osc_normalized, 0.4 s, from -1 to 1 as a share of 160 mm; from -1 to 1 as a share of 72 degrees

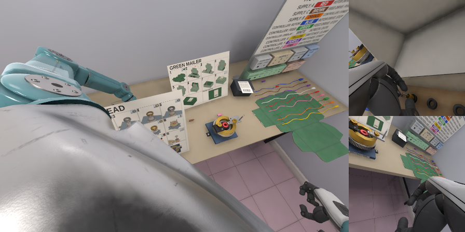R 340 -329 162, 0 0 -100, 98 20 0, 16, tips 16 25 107, 17 69 107, 6 43 74. L 255 438 20, 0 0 -100, -16 99 0, 9, tips 17 -30 106, 18 -65 107, 6 -44 74. Base. Head 39 58. Camera 86 43 674, 41 33 -85, 63 -78 0

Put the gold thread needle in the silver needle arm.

[0.000, 0.000, 0.000, 0.000, 0.000, 0.000, 0.67, 0.000, 0.000, 0.000, 0.000, 0.000, 0.000, 0.000, 0.000, 0.000, 0.000, 0.000, 0.000, 0.000, 0.000, 0.000, 0.95, -0.005, -0.011, 0.004, -0.004, 0.019, 0.010, -0.006, 0.000, 0.019, 0.000, 0.000, 0.000, 0.000, 0.000]
